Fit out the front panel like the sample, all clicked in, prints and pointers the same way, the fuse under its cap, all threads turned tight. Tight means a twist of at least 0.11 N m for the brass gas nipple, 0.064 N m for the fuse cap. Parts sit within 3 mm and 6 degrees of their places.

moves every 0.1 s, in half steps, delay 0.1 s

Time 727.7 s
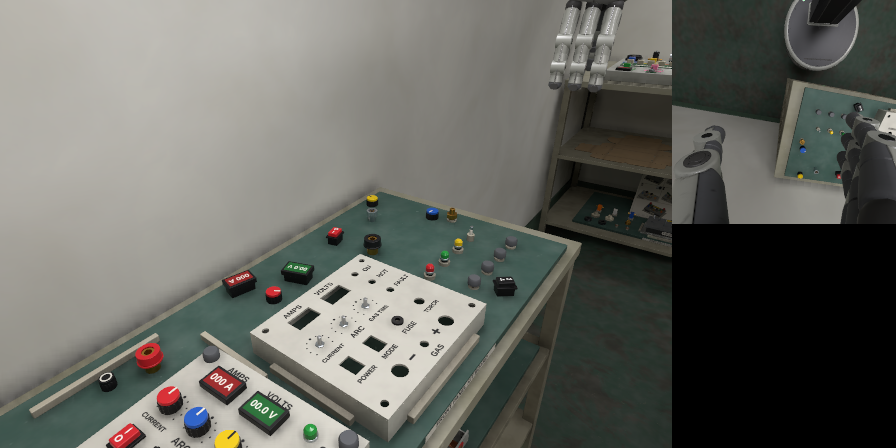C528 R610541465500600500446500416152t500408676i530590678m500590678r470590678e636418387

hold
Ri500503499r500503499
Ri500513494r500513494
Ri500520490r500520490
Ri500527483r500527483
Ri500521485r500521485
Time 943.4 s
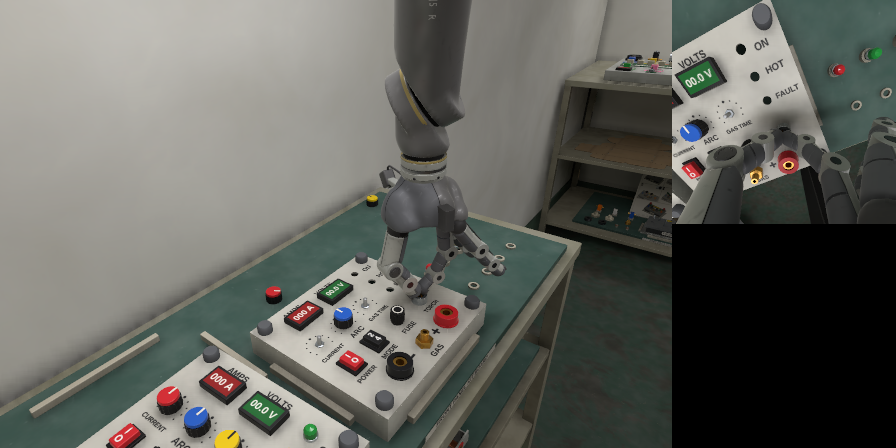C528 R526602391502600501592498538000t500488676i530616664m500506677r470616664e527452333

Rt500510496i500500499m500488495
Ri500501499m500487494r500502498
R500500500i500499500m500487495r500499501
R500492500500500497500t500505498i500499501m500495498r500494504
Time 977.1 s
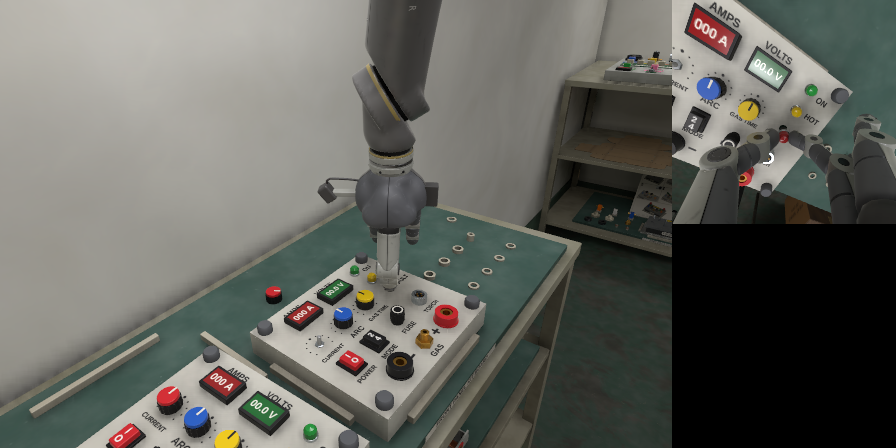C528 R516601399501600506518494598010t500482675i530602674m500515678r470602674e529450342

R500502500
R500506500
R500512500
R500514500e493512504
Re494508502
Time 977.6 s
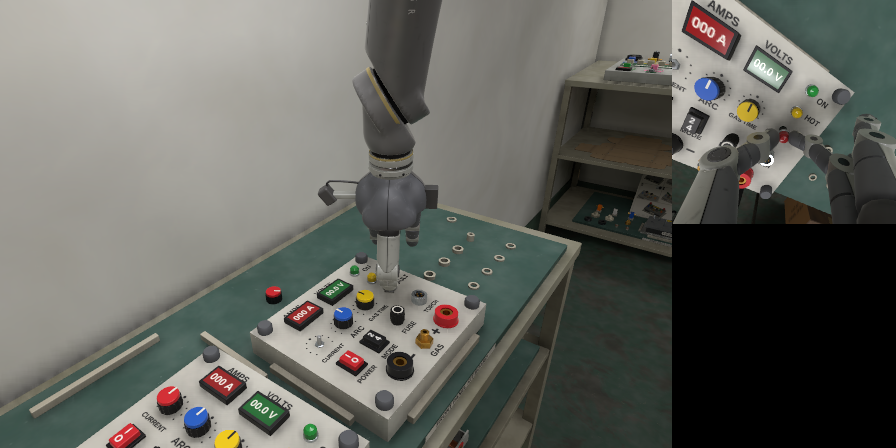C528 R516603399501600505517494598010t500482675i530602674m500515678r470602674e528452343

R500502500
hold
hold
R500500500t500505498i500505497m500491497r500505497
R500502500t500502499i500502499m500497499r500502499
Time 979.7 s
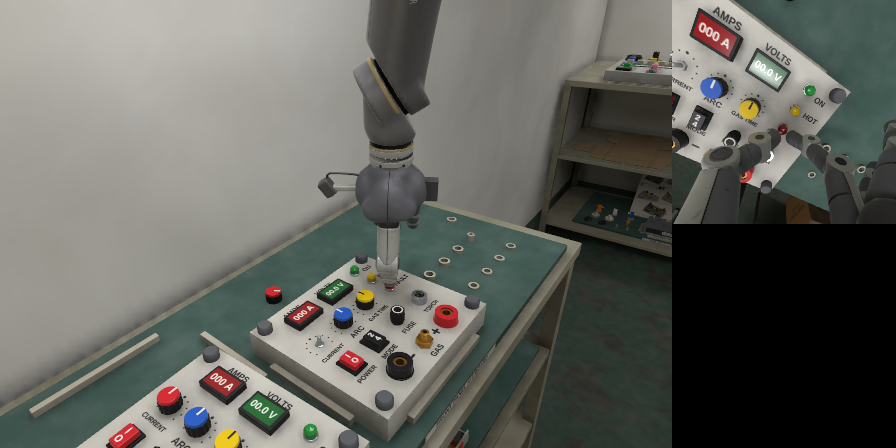C528 R516600399501600504518496598004t500484676i530624657m500512678r470623659e530449343

R500506500t500504500m500496500
R500510500t500504500
R500516500t500501499m500496498r500502498
R500522500t500503499i500496504m500493498r500499500
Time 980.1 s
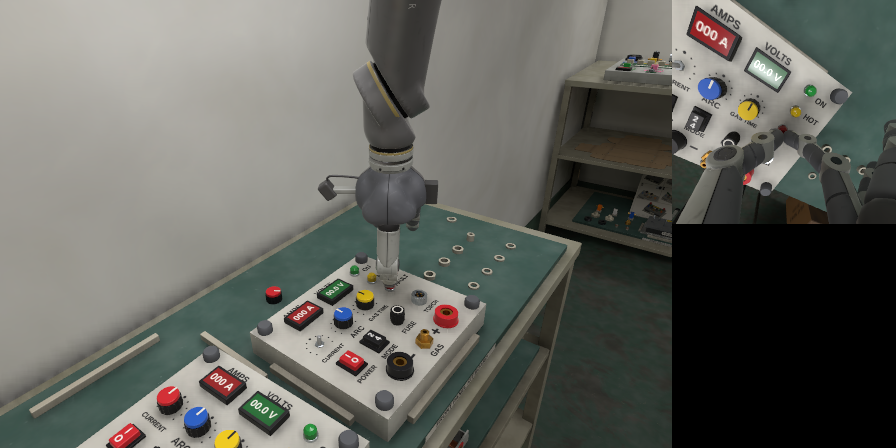C528 R516602399501600504518496598000t500488676i530624657m500508679r470623659e529451344

R502524499t500504498i500493506m500491496r500498502
R502528499i500493506m500491497r500497502
R500532500i500494504r500498501
R500532500i500494504r500498501
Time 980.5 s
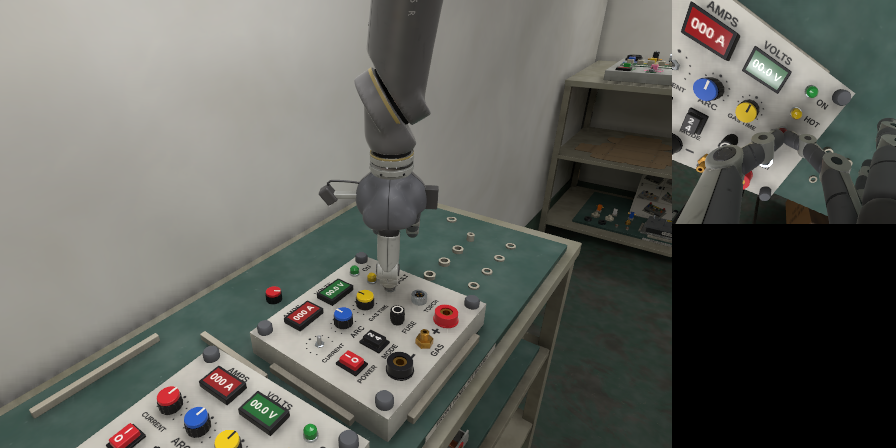C528 R516603399500600504518496598000t500488675i530619662m500508678r470618663e529451345

Ri500494504r500501499
Ri500493504
hold
R500526500
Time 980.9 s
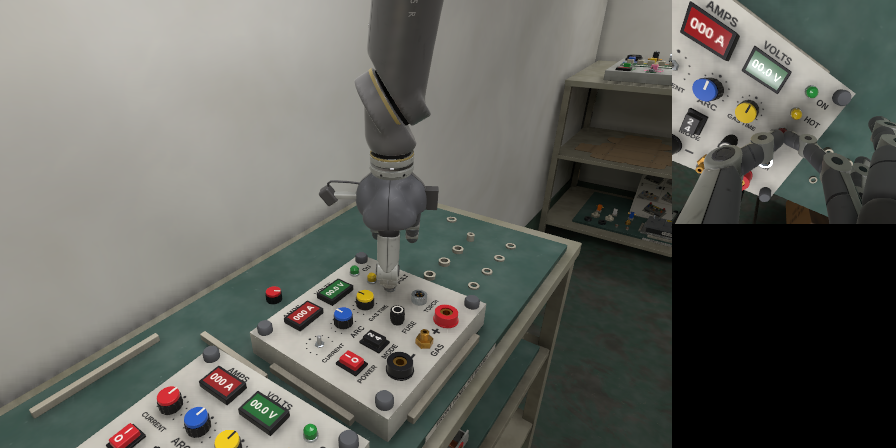C528 R516603399500600504518496598000t500488674i530610668m500508677r470611668e529451345

R500504500
R498478501t500503500i500500501m500493498r500503498
R486460502500506500500t500501499i500501500m500498499r500501499
R470454504500512500500t500495500i500505497m500508500r500505497
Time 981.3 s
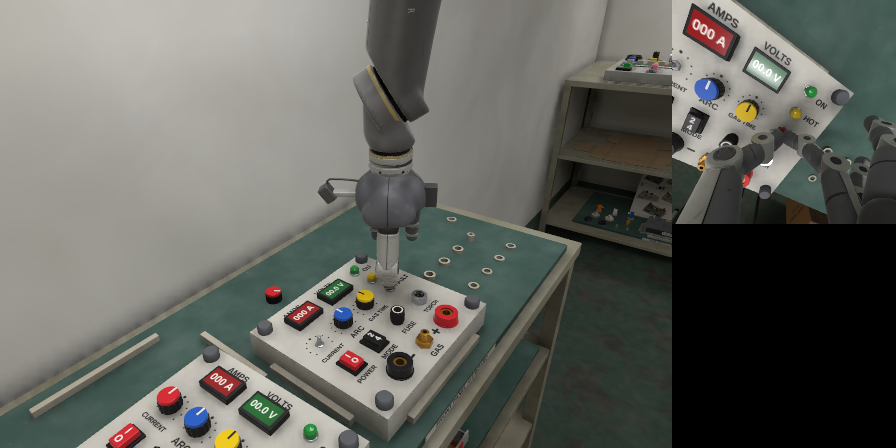C528 R515601399501600504518496598000t500488675i530608669m500507678r470611668e529450343

R439470512500522500500t500485500i500510493m500516500r500508494e477522460
R410492518502532499500t500483501i500512491m500518500r500509492e458550459
R392510520502538499500t500487501i500510492r500506495e450572471
R387522521502540499500i500506495m500507500r500505496e447586484
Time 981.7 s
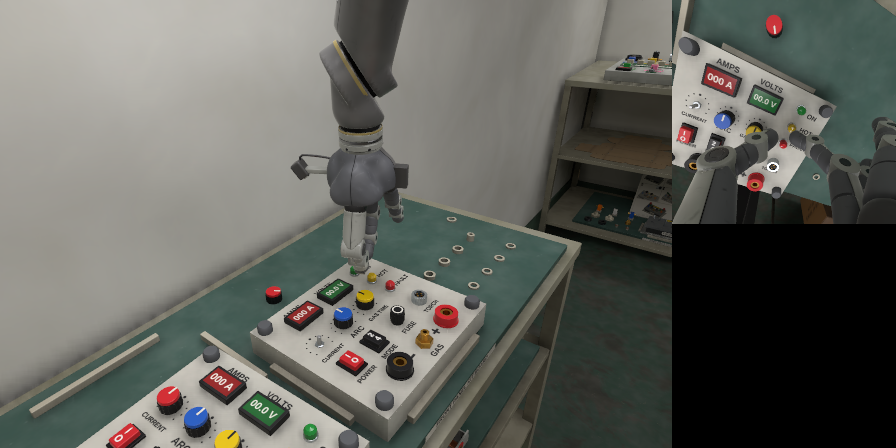C528 R500595402502600504537496593025t500475675i530619662m500523678r470618663e523458334

R387534521500540500500i500504497r500505496e451596494
R390542522501538502500r500505496
R405544517501534502500i500501499
R426540515501526502500
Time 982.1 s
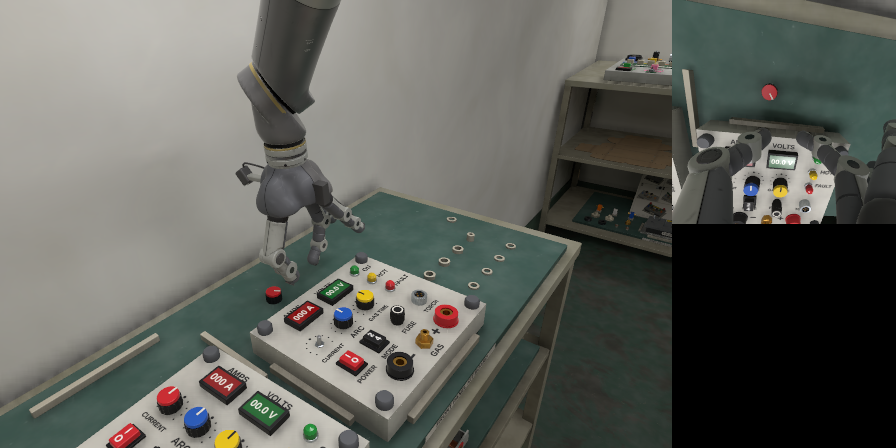C528 R478601406504600503560495580033t500471676i530624657m500527678r470622659e515475333

R458528509503516503500
R484518506
hold
hold
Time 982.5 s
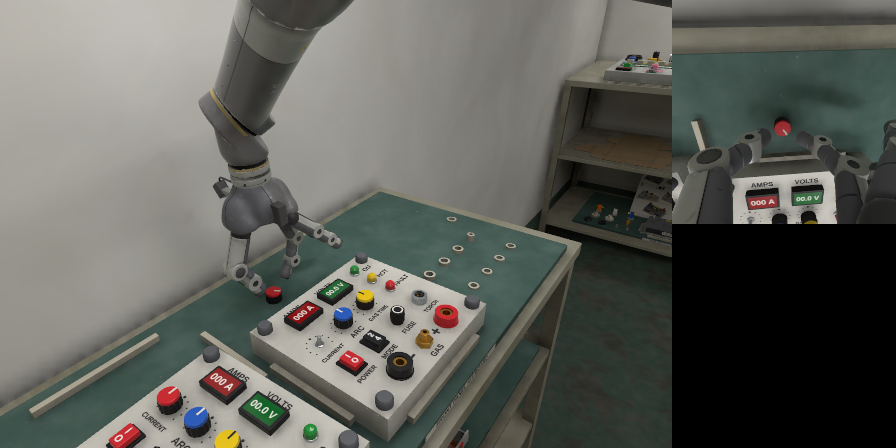C528 R467608408504600504571494571033t500471676i530624657m500527678r470624657e511487336

R498500501
hold
R500502500
R500512500500502500500
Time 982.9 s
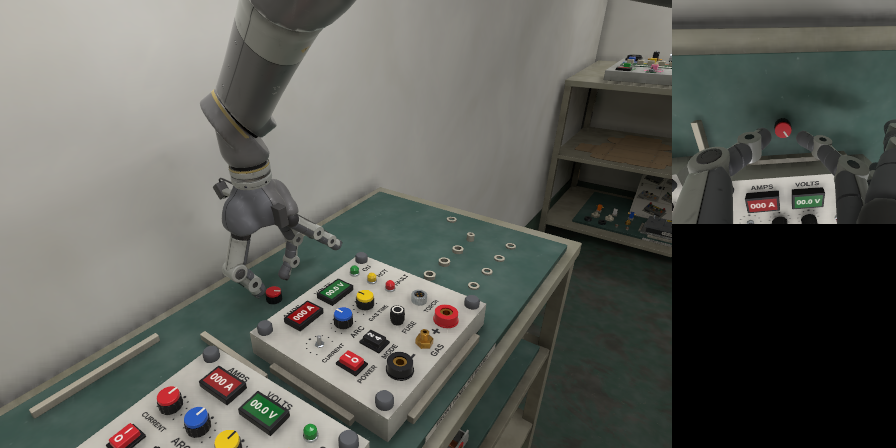C528 R467608408504600504570495571033t500471676i530624657m500527678r470625657e511487336

R500524500t500501500m500499500
R500528500t500504499i500498502m500495499r500498502
R501524502t500504500i500501500m500497500r500500499
R501514502t500505500m500496500
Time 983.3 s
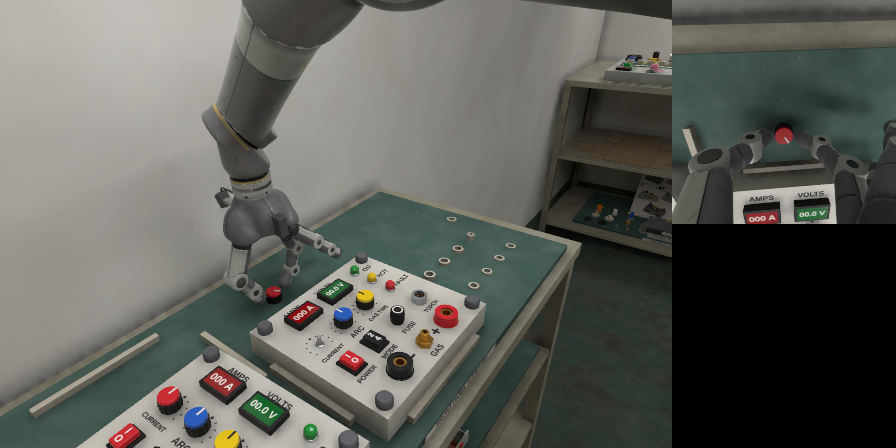C528 R467613408504600504571494570029t500472676i530624657m500525678r470624658e511490336

Rt500504500m500496500r500501499
Rt500505500m500496500
Rt500501500i500501499m500498500
Rt500504499i500499500m500493498r500501499
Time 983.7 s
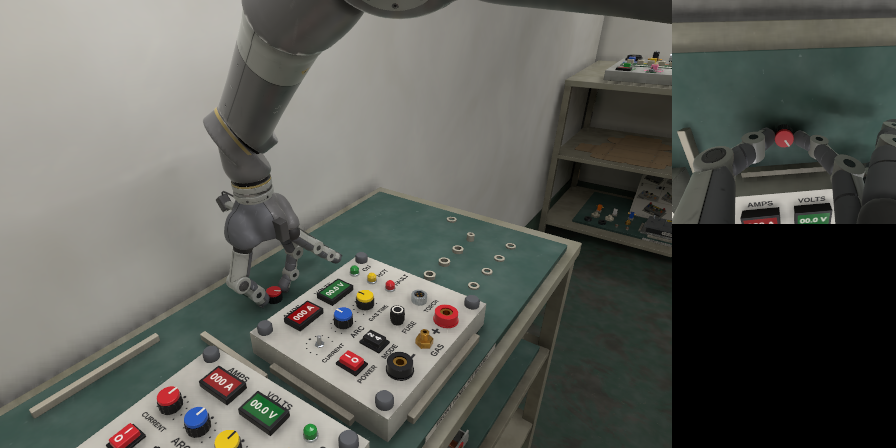C528 R467614408504600504571495570023t500476676i530623658m500523678r470622659e511491337

Rt500507497i500495504m500488495r500496503
R500498500t500508497i500492506m500487495r500492506
R500488500t500509497i500493505m500487496r500492506
R502476499500498500500i500496503r500495504
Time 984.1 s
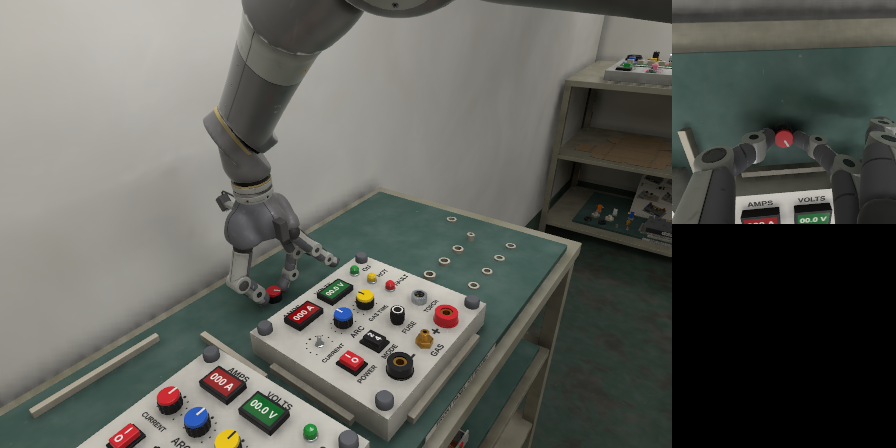C528 R467614408504600504571495570021t500477676i530612667m500521677r470613667e511491337

R505454493500488500500i500499501r500499501
R508436485499474498500r500500499
R514434473499450498500
R522444464500428500500
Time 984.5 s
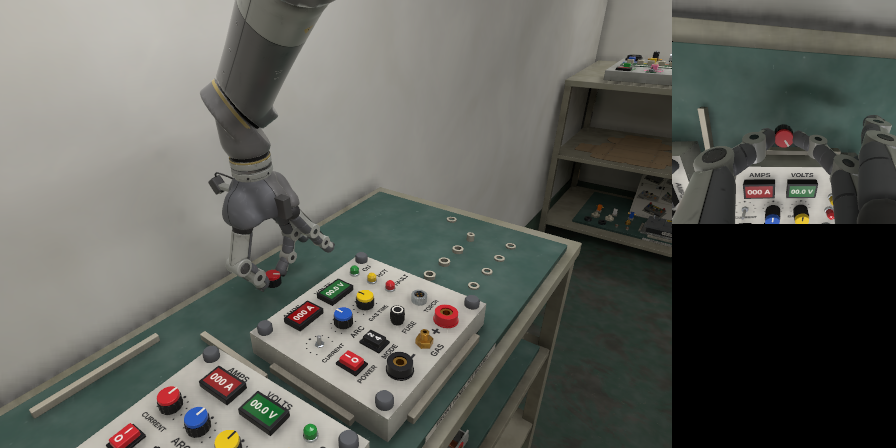C528 R468602406503600504560495580021t500477676i530609670m500521678r470607671e512482335

R525464455500416500500i500499500r500502498e528424484
R527484451499410498500e528436492
R527496451499406498500e529442504
R527498454499406498500i500495503
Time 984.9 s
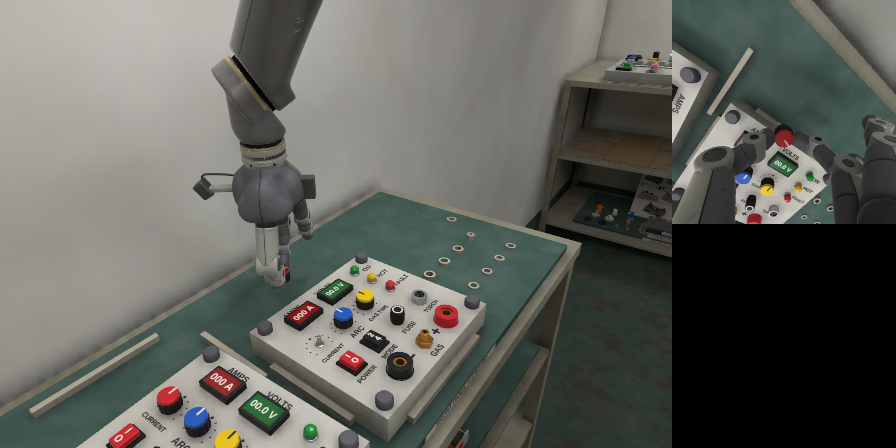C528 R474596395499600505489495599021t500477676i530607670m500521678r470602674e520462332

R528500453499408498500i500493504
R527500451500408500500
R527500451500406500500
R528502453499406498500i500497501
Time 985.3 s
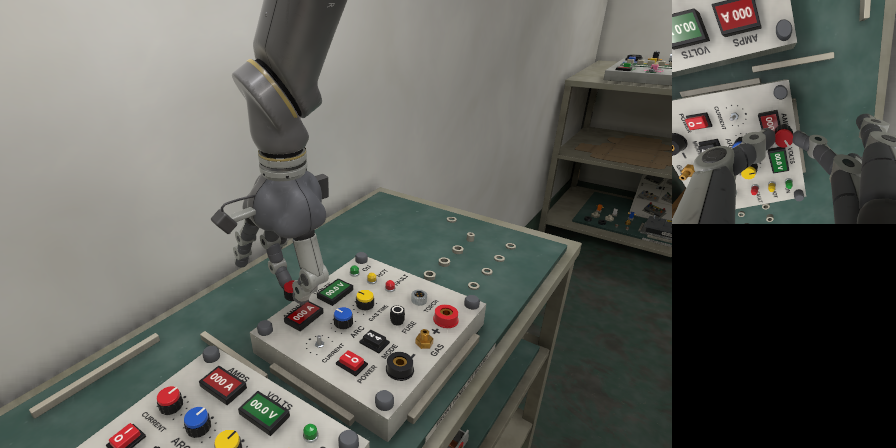C528 R480596384496600504426494567021t500477676i530601674m500521678r470602674e528451337

R528504453499408498500
R527506454500410500500i500497501
R525506455500414500500i500496502
R522504461499422498500
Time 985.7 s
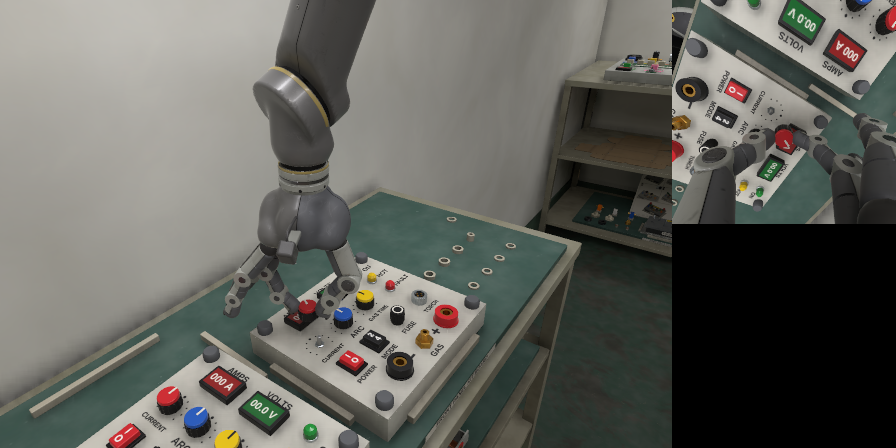C528 R486597375494600501401494511021t500477676i530598675m500521678r470602674e533446343

R515506472499442498500
R509506482499466498500
R504504492500484500500
hold
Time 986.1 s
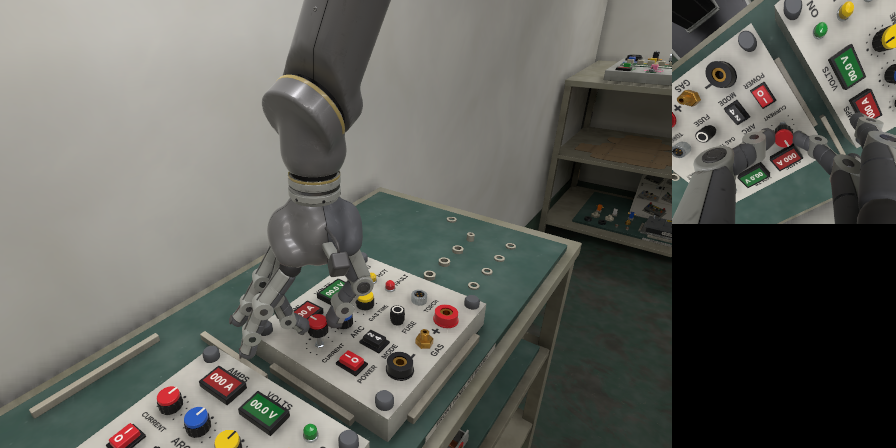C528 R489598369495600499404495472021t500477676i530595677m500521678r470602674e536444347

hold
R501504502497500500500
R500508500497498500500
R500512500500498500500
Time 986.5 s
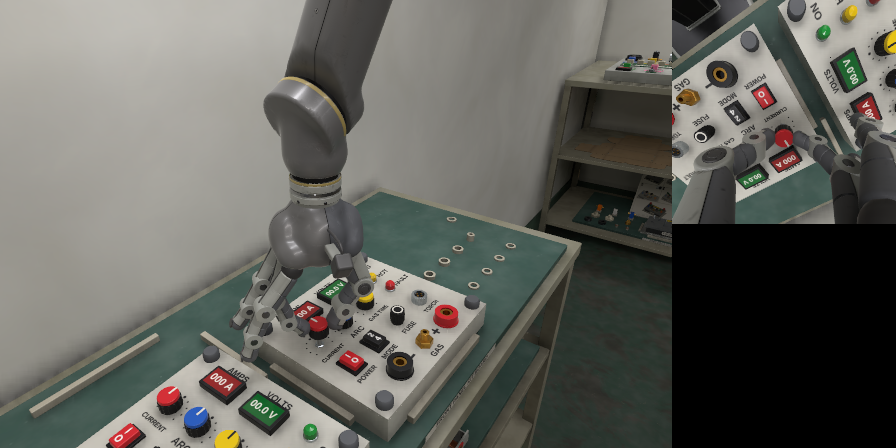C528 R489599369495600498404495471021t500477676i530595677m500521678r470602674e536444349

R500512500
R502508499
hold
hold
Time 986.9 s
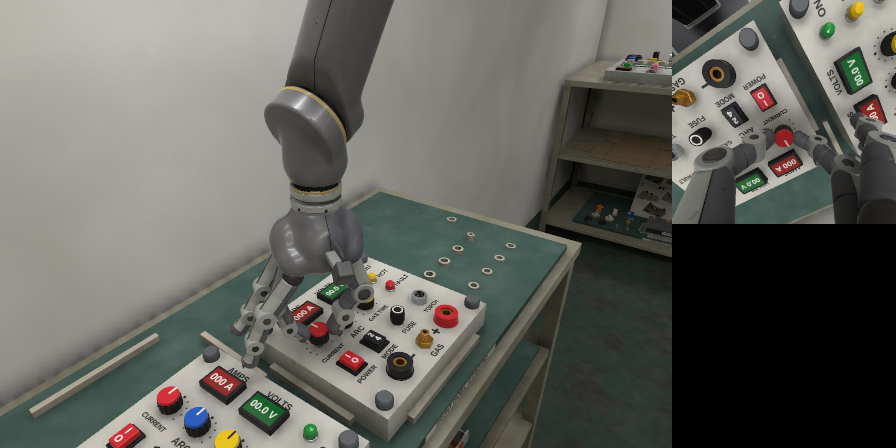C528 R489601369495600498404495471021t500477676i530595677m500521678r470602674e535445349

R500500500
hold
R500506500
R500510500t500506498m500490497r500505497
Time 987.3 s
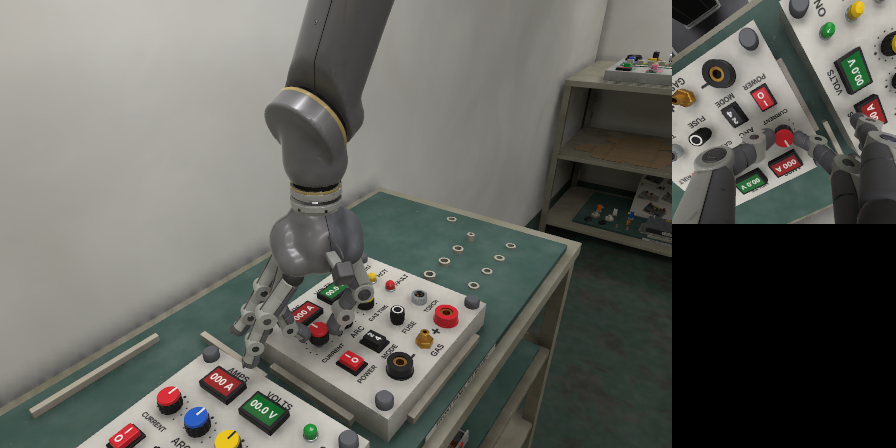C528 R489601369495600498404495471021t500477676i530595677m500521678r470602674e535445349

R500508500t500502499m500497499r500502499
R500504500t500499500m500501500r500501500
Rt500498500m500502500r500499500
Rt500497500m500503500
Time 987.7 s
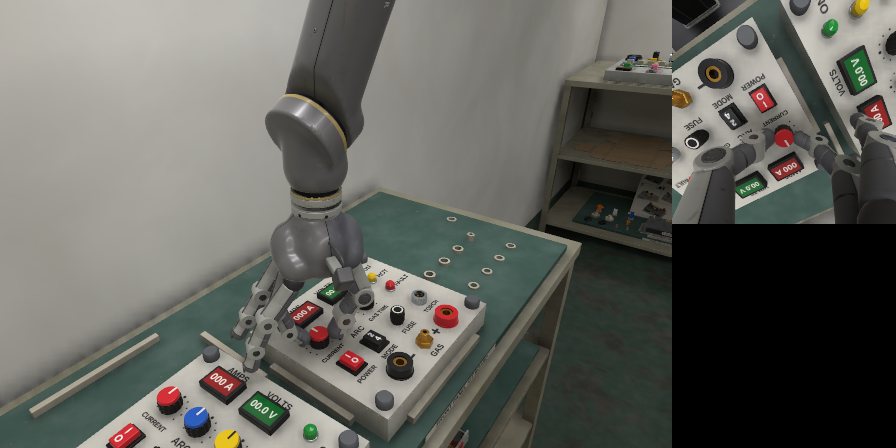C528 R489603369495600498404495471024t500476676i530595677m500523678r470602674e534447349

Rt500497500m500503500r500497502
Rt500497500i500507497r500503499
Ri500517491r500514491
Ri500521487m500501500r500515489
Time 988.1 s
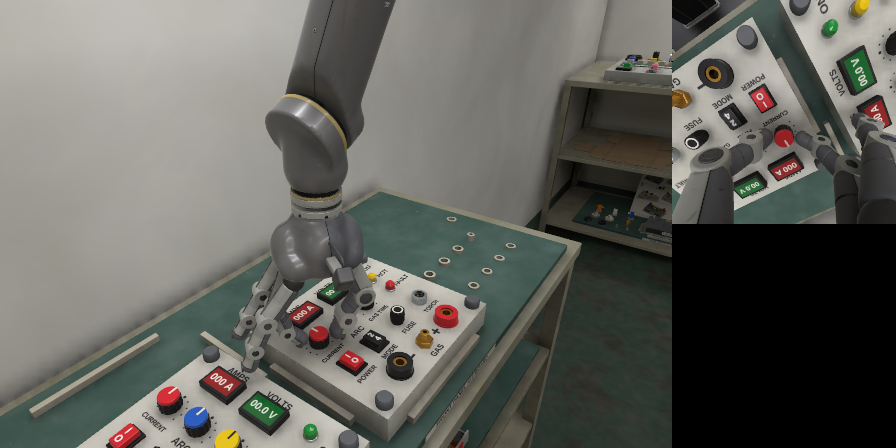C528 R489603369495600498404495471030t500472676i530599675m500526678r470603673e534447349

R501498502i500518487r500510493
R500482500500500497500r500512491
R500468500t500504500i500509492m500495500r500513489e508482475
R497474500t500505500i500506495e506486479
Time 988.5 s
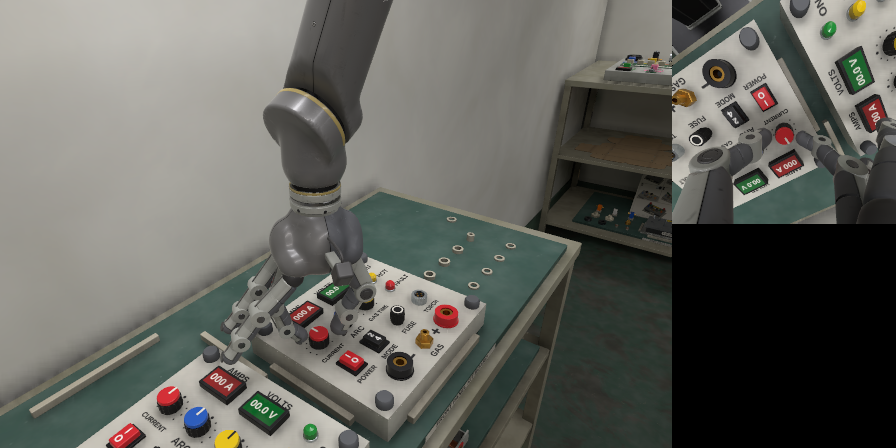C528 R489600369496600498404496471031t500472676i530619661m500526678r470617664e534446348

R497490500502500499500t500505500m500495500e501496492
R497496503t500505500m500495500e500500497
Rt500505500m500495500e500498497
R500496500t500505500m500495500
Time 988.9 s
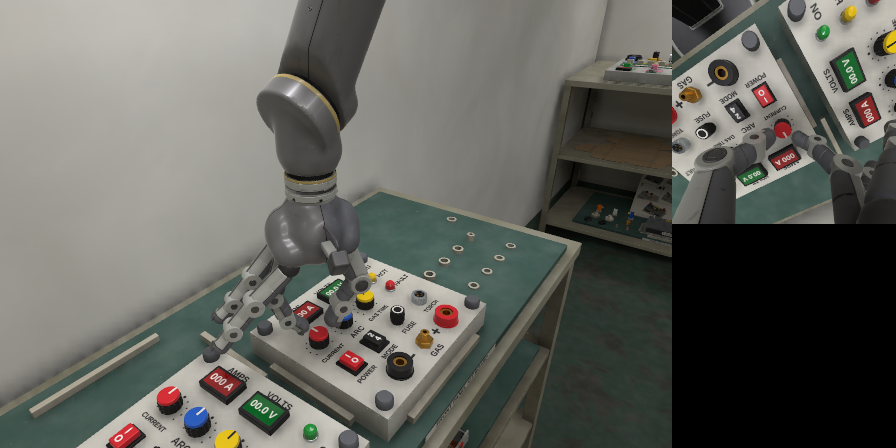C528 R488598369497600499404496471019t500478676i530625657m500520678r470621661e535444346

Rt500505500m500494500
Rt500505500m500495500
R500502500t500505500m500494500
Rt500505500m500494500
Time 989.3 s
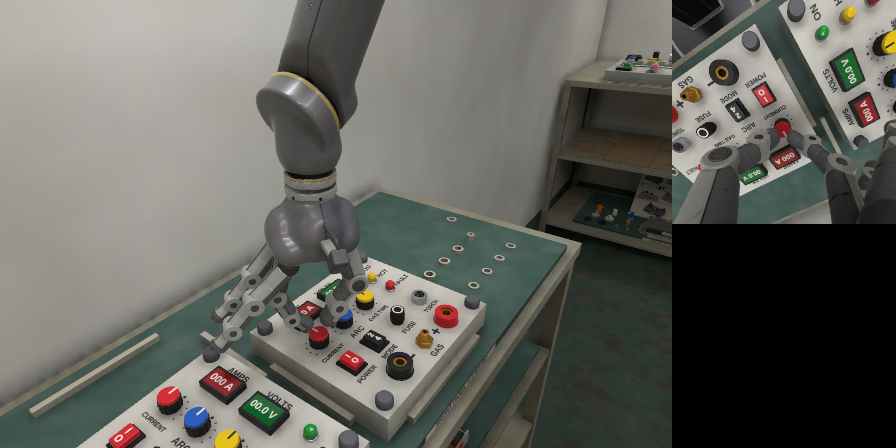C528 R488597369497600499404496471005t500484676i530625657m500513678r470621661e535444345

R502502499t500505500m500494500
R500504500t500505500
R500506500t500501500m500498499
R500508500t500504499i500498502m500493497r500503497
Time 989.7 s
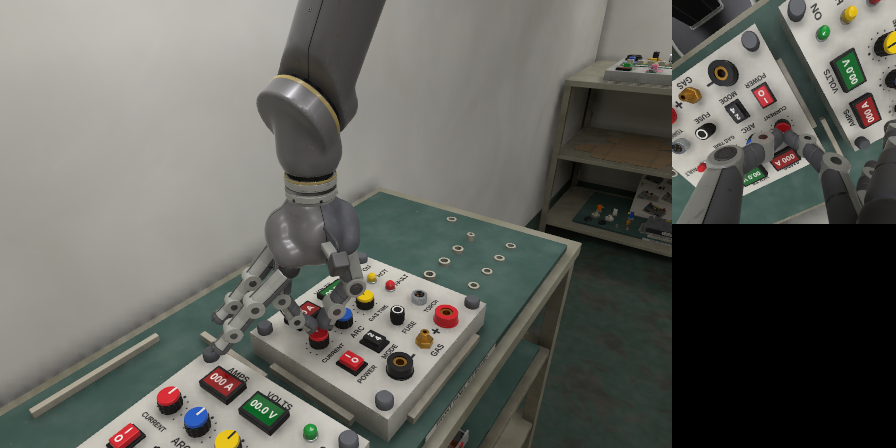C528 R488598369497600499404496471000t500488676i530625657m500509679r470621661e535444346

R500514500i500493506r500500499
R500520500t500504498i500493506m500492497r500499501
R500526500t500507497i500492506m500488495r500498502
R499530498t500509496i500492506m500486494r500496503
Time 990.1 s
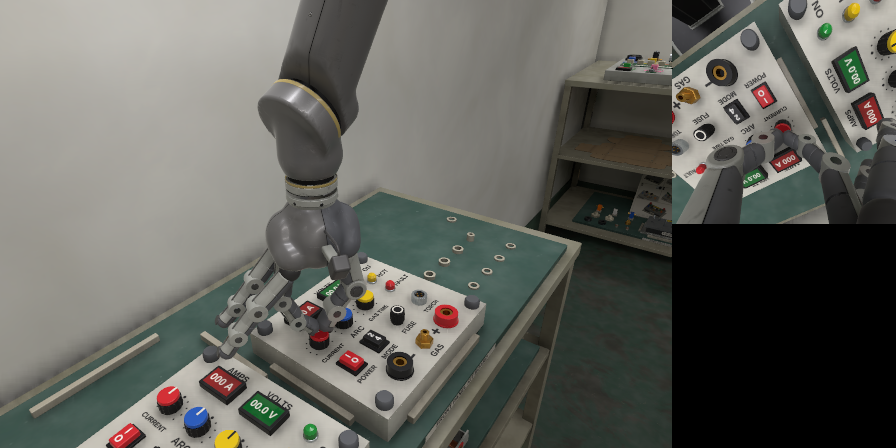C528 R488599369496600499404496471000t500488675i530618662m500507678r470618663e534445346

R499534498t500509497i500492506r500493505
R499534498i500492505r500493505
Ri500492505r500493505
Ri500492505r500493504
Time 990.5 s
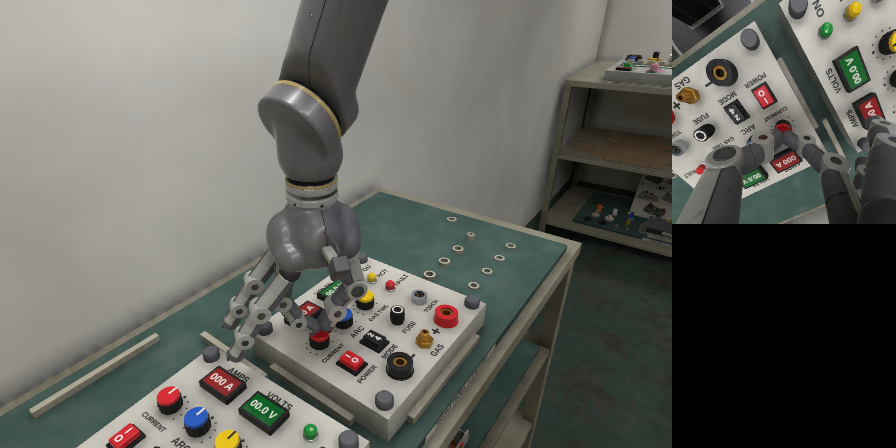C528 R488599369497600499404497471000t500488675i530608669m500506677r470611668e534445346

Ri500492505r500496503
R499530498
R499504498i500496502r500497501
R500476500t500508498m500488495r500500499
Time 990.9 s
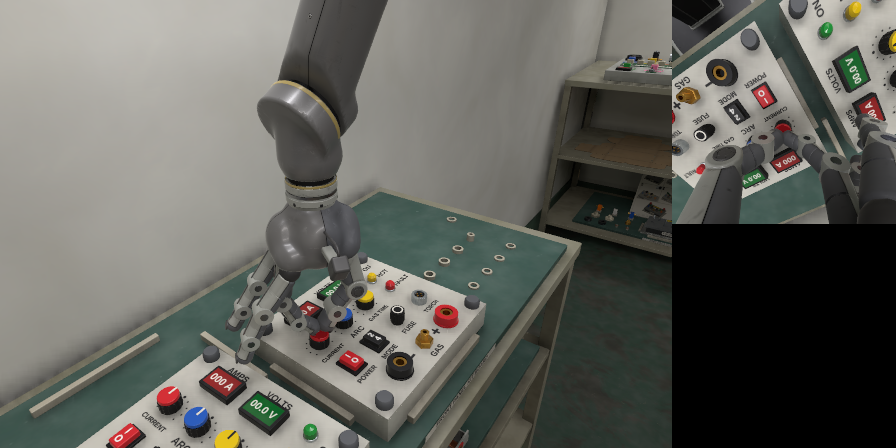C528 R488599369497600499404497471000t500488675i530600675m500506678r470605672e534445346

R506444500t500493501i500506496m500504500r500503498
R518424503t500465503i500516490m500535503r500513492
R534418506499500498500t500447501i500516490m500549502r500519487
R546418511i500516489m500550499
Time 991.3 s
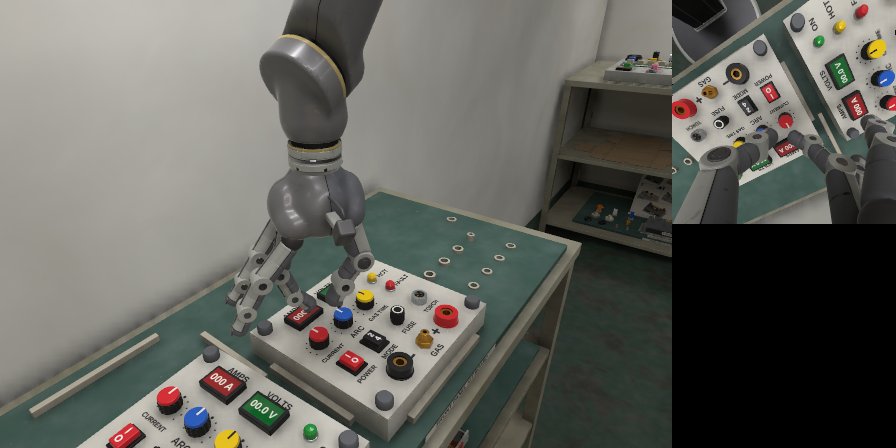C528 R492585370497600499404497471049t500462679i530612667m500534681r470612667e544435343

R553416513500500497500t500470497i500513490m500531497r500509493
R557414512502500496500r500507493
R554418512500500494500
R549428511r500503497
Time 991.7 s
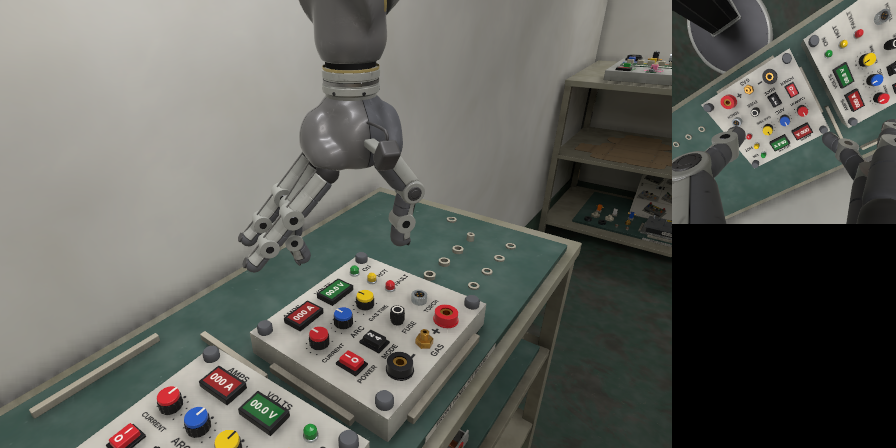C528 R502568372498600500404498471106t500434676i530624658m500564678r470621660e557425341

R536448512r500503497
R524468506500500497500r500503497
R510486502
R500498500500500497500r500503497
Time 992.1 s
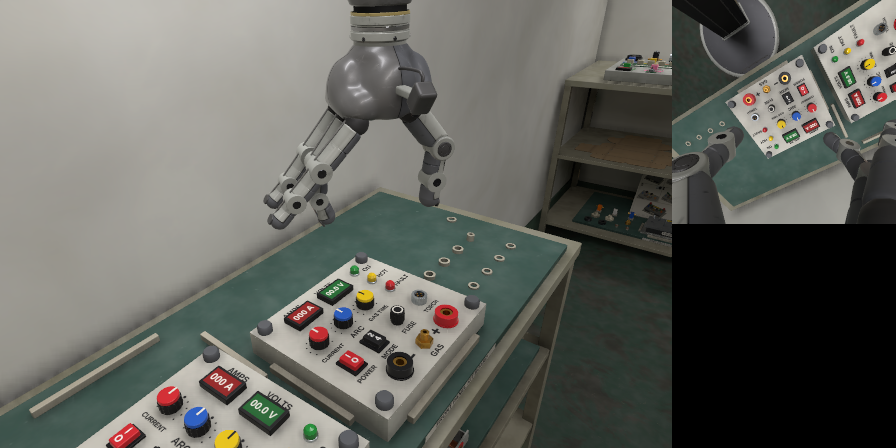C528 R510558374499600500404499471109t500433676i530624657m500565678r470619662e569419338

Rr500503497
Rr500503497
Rr500503497
hold
Rr500505496
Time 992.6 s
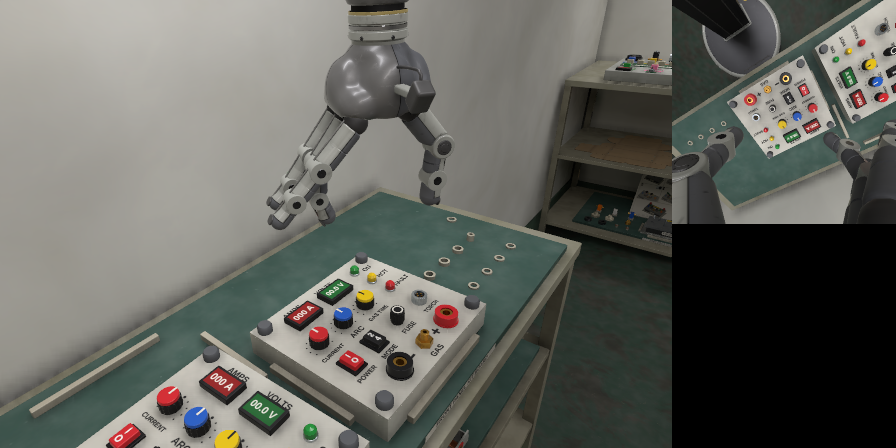C528 R509558374500600500404500471109t500433676i530624657m500565678r470616664e569419338

Rr500506495
Rr500506495
Rr500505496
Rr500505496
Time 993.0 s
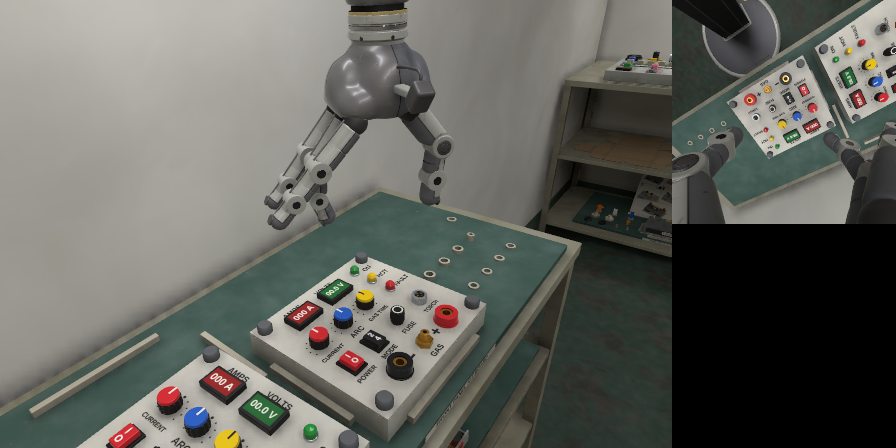C528 R509558374500600500404500471109t500433676i530624657m500565678r470619662e569419338

Rr500504496
hold
Rr500503497
Rr500503497
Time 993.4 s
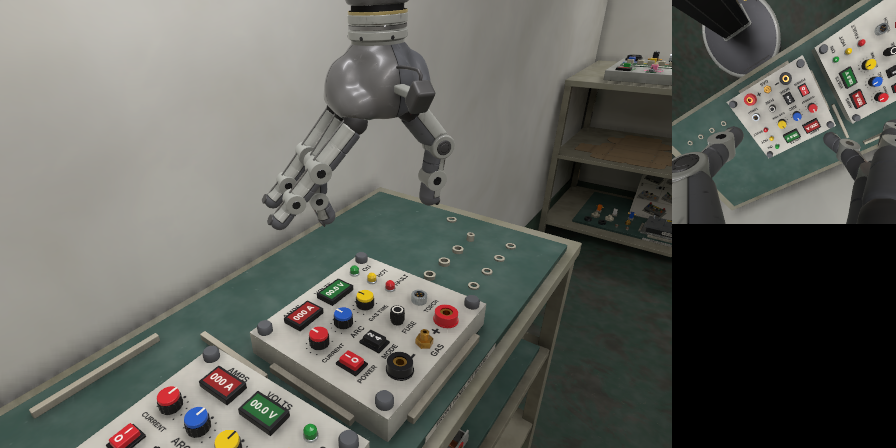C528 R509558374500600500404500471109t500433676i530624657m500565678r470621661e569419338

hold
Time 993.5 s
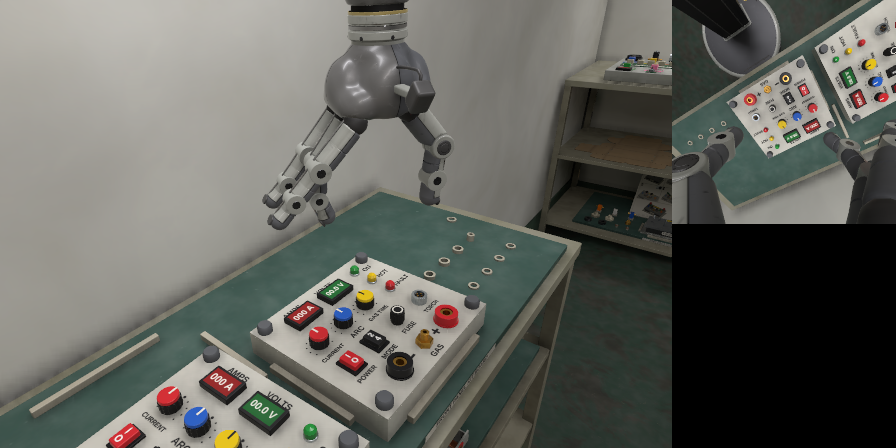C528 R509558374500600500404500471109t500433676i530624657m500565678r470621660e569419338

hold
Rr500503497
hold
Rr500503497
Rr500503497
Rr500503497
Rr500506494
done
